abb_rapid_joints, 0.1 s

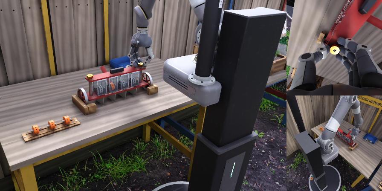R joints -8 33 -6 114 -4 38 -45, 550 23 182, 0 0 -100, 83 55 0, 25, tips 0 -24 176, 30 18 177, 0 25 179, -30 17 177. Torso joints 898. Base. Camera -633 756 719, 74 -48 -47, -52 -85 4
MoveAbsJ [-7.5,33.0,-5.7,114.2,-4.3,38.3,-45.3], vmax, fine, tool0;
g_MoveTo 25.4;
Set_thumb [0.0,-24.0,176.0];
Set_index [30.3,17.9,176.9];
Set_middle [0.0,24.7,178.8];
Set_ring [-30.3,16.7,176.9];
Set_torso [897.9];
Set_base [0.0,0.0,0.0];

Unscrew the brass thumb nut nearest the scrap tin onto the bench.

MoveAbsJ [-1.4,33.1,1.4,113.9,-11.4,38.3,-66.5], vmax, fine, tool0;
g_MoveTo 10.3;
Set_thumb [0.0,-19.1,174.6];
Set_index [30.3,18.0,176.9];
Set_middle [0.0,18.4,176.9];
Set_ring [-30.3,16.9,176.8];
